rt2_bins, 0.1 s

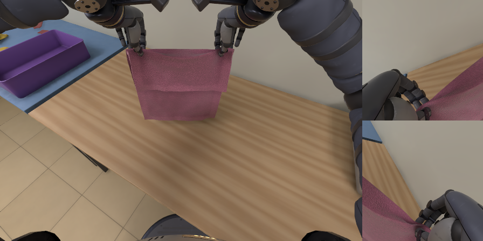R 535 -109 1146, 16 0 -99, 98 8 16, 3, tips 15 43 122, 21 61 125, 4 61 125, -13 57 122, -28 58 109. L 534 109 1148, 17 0 -98, -98 8 -17, 3, tips 16 -43 122, 19 -61 126, 3 -59 125, -13 -55 122, -28 -56 109. Base. Head 0 53. Camera 125 0 1376, 61 0 -80, 0 -100 0

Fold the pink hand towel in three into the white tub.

0 128 128 128 128 128 128 255 128 128 128 128 128 128 128 128 128 128 128 128 128 128 128 128 128 128 128 128 128 255 128 128 128 128 128 128 128 128 128 128 128 128 128 128 128 128 128 128 128 128
